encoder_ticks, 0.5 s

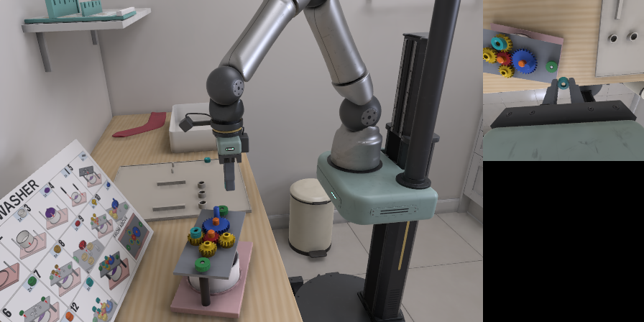R joints -6 23 32 108 -15 54 43, 444 246 969, 0 0 -100, 1 -100 0, 21. Torso joints 486. Base. Camera 489 995 1372, -9 -90 -42, -99 11 -3
1985,2304,2410,3272,1881,2663,2541,21,486,0,0,2048

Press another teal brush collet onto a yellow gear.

1824,2418,2397,3053,1845,2777,2656,0,486,0,0,2048
